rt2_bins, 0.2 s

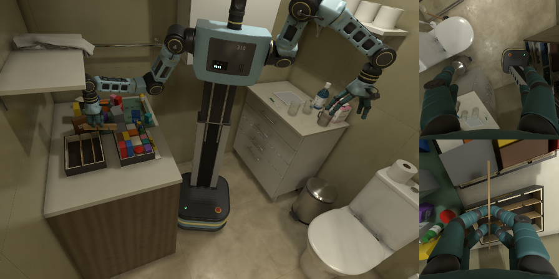R 189 -597 153, -1 2 -100, 99 17 -1, 0, tips 19 -7 131, 19 7 131, -19 7 131, -19 -7 131. L 326 465 459, 0 0 -100, 0 -100 0, 112, tips 19 66 131, 19 -66 131, -19 -66 131, -19 66 131. Base. Camera 1070 -127 863, -77 8 -64, -1 99 13

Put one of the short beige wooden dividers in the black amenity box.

0 163 118 127 127 128 148 255 128 128 128 128 128 128 128 128 128 128 128 128 128 128 128 128 128 128 0 128 128 128 128 128 128 128 128 128 128 128 128 128 128 128
